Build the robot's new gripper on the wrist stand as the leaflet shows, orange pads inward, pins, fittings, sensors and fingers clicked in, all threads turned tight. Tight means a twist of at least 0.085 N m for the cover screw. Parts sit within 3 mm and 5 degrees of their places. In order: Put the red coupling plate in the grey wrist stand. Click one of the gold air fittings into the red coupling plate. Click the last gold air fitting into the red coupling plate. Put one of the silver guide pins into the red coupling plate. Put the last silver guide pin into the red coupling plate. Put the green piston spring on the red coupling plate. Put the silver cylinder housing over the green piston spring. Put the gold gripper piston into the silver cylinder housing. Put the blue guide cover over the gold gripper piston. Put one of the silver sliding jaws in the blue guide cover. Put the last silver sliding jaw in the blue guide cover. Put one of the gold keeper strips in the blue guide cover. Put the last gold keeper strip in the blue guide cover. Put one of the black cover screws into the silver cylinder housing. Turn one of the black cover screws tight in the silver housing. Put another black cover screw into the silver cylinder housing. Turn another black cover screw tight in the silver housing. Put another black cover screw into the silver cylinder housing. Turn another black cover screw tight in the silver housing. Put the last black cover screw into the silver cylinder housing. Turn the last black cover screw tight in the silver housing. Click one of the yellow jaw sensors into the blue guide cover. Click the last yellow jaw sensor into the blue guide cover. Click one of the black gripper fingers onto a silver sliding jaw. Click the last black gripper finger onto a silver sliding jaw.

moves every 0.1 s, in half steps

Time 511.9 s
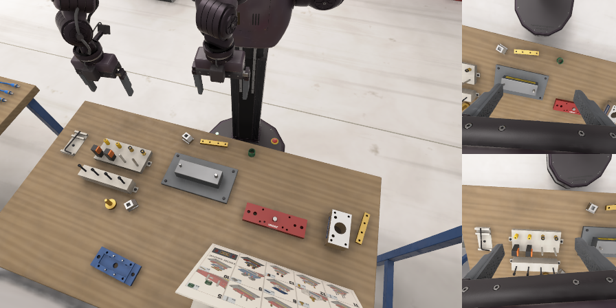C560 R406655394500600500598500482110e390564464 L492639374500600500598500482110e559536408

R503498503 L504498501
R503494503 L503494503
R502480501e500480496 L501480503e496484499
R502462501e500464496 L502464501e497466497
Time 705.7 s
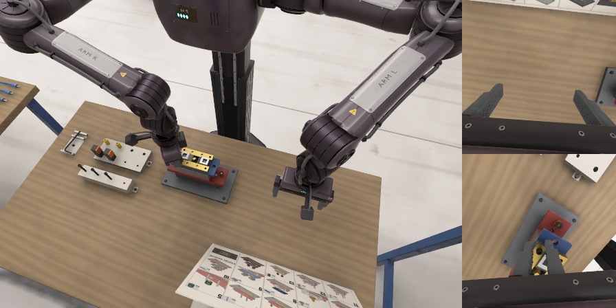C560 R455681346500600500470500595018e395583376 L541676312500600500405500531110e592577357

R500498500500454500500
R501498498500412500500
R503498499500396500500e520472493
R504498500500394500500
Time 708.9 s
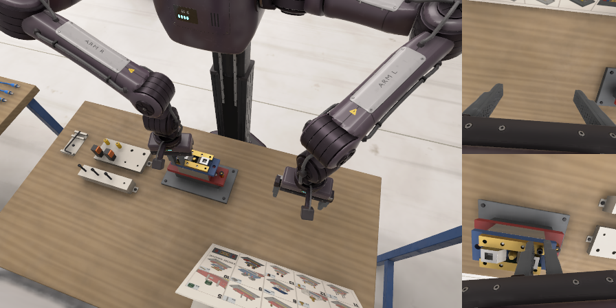C560 R457681345499600500400499504015e400574374 L541676312500600500405500531110e592577357

hold
hold
hold
R499498504500508500500
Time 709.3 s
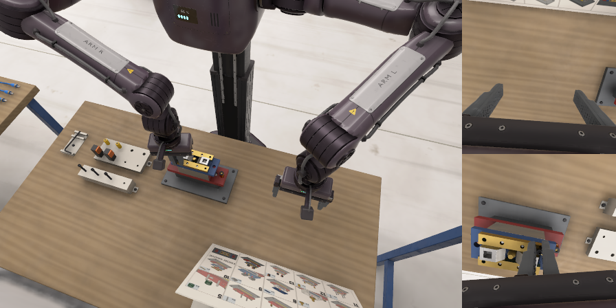C560 R457681345500600500400500502009e400574374 L541676312500600500405500531110e592577357

R497498503500546500500
R494498504500588500500e488520502
R493498506498604499500
R495498507499606502500
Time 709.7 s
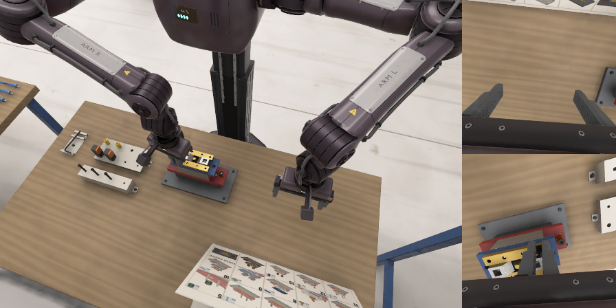C560 R456681346500600500416500555009e397578375 L541676312500600500405500531110e592577357

R495498507500606500500
R497498507500600500510
R498498506500562500506
R499498504500520500500
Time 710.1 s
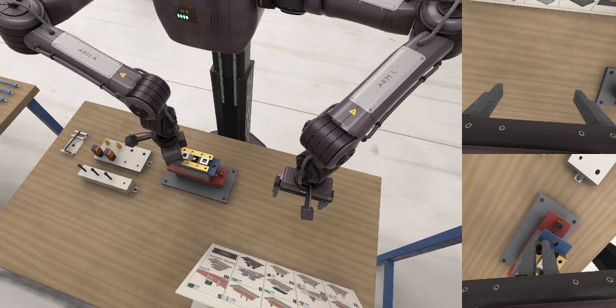C560 R455681346500600500469500595010e394584376 L541676312500600500405500531110e592577357

hold
R499498504500492500500
R500500500500454500500e513482494
R501500498500414500500
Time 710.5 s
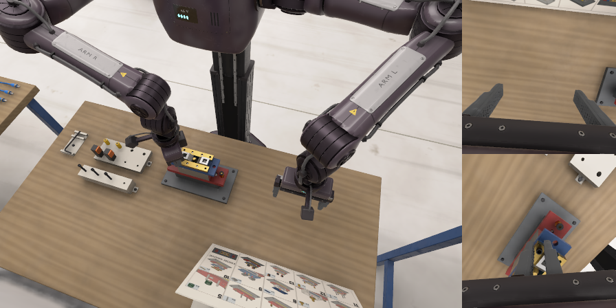C560 R456681346500600500456500590015e395582376 L541676312500600500405500531110e592577357

R503498499500396500500
R504498500501392498500
R504498501501392498500e522470494
R504498501500400500485
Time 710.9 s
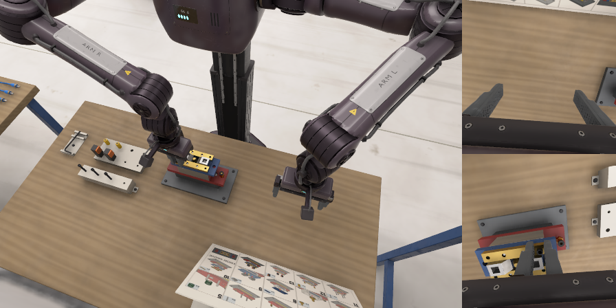C560 R457681345500600501404500529015e399576375 L541676312500600500405500531110e592577357

R501498503500440500500
R499498502500480500500
hold
hold
